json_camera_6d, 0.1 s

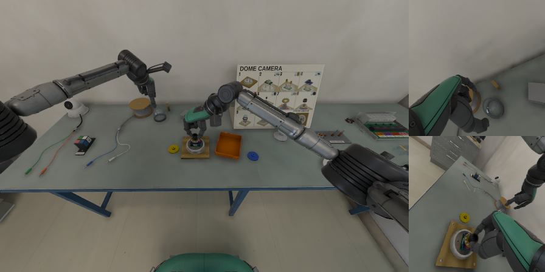R -36 -5 529, -2 66 75, -96 -22 16, 8, tips 16 31 125, 16 63 126, 7 45 63, -10 43 56, -22 42 51. L -234 -170 636, 0 67 74, 25 71 -65, 47, tips 15 -4 123, 15 -89 124, 6 -44 74, -10 -40 66, -21 -39 59. Base. Head 0 32. Camera 1175, 0 -67 -74
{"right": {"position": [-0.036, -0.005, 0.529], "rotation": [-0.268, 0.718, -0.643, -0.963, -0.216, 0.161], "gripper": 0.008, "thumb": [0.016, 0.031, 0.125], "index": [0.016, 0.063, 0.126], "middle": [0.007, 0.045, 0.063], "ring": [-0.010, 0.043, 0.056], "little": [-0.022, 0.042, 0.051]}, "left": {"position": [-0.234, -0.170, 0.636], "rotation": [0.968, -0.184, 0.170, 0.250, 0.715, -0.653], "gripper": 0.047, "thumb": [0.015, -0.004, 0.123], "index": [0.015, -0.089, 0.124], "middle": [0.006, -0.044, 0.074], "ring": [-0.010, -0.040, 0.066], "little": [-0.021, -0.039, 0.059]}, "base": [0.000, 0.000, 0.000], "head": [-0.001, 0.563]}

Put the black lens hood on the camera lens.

{"right": {"position": [-0.036, -0.002, 0.531], "rotation": [-0.268, 0.717, -0.643, -0.963, -0.215, 0.162], "gripper": 0.000, "thumb": [0.017, 0.043, 0.122], "index": [0.017, 0.051, 0.123], "middle": [0.007, 0.045, 0.063], "ring": [-0.010, 0.042, 0.056], "little": [-0.022, 0.042, 0.051]}, "left": {"position": [-0.233, -0.169, 0.637], "rotation": [0.968, -0.184, 0.170, 0.250, 0.715, -0.653], "gripper": 0.047, "thumb": [0.015, -0.004, 0.124], "index": [0.015, -0.089, 0.124], "middle": [0.006, -0.044, 0.074], "ring": [-0.010, -0.040, 0.066], "little": [-0.021, -0.039, 0.059]}, "base": [0.000, 0.000, 0.000], "head": [0.000, 0.563]}
